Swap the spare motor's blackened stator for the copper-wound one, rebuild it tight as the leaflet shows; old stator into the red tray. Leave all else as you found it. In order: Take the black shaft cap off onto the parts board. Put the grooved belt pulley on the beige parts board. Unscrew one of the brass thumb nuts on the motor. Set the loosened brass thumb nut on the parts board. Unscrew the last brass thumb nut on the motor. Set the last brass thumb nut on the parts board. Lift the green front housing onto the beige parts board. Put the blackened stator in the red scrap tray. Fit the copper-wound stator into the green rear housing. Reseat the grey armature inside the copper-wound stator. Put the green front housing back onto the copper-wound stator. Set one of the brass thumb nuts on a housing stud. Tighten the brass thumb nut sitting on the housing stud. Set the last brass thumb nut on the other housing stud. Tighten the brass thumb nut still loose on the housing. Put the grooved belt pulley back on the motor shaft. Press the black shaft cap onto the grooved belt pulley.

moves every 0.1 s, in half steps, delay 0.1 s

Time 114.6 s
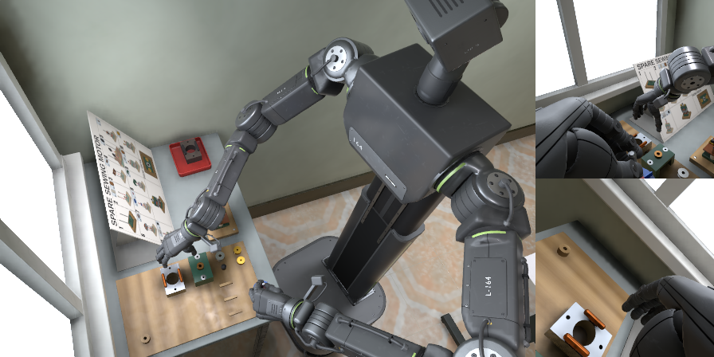C556 R459772357501600501408501460070t512498605i518581605m503581605r490581602l477579590e510714435 L516732327491578562599510502001t513469605i521455606m505455606r491464547l482465543e596657271

R479552485e505498446
R491538497
R497522503
hold
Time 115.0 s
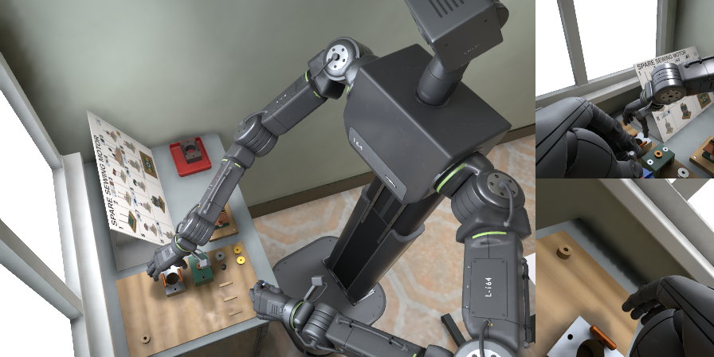C556 R454781352500600501408501460070t512498605i518581605m503581605r490581602l477579590e510713425 L516732327491578562599510502001t513469605i521455606m505455606r491464547l482465543e596657271

hold
hold
hold
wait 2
R501498504
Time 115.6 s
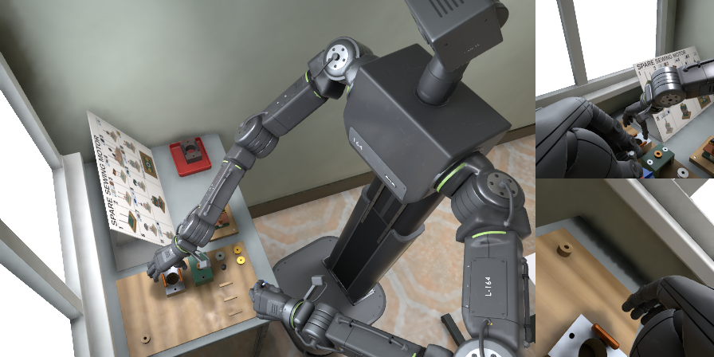C556 R453782352500600501408500460070t512498605i518581605m503581605r490581602l477579590e510714424 L516732327491578562599510502001t513469605i521455606m505455606r491464547l482465543e596657271

R500498506
hold
hold
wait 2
R503504503 L501504504
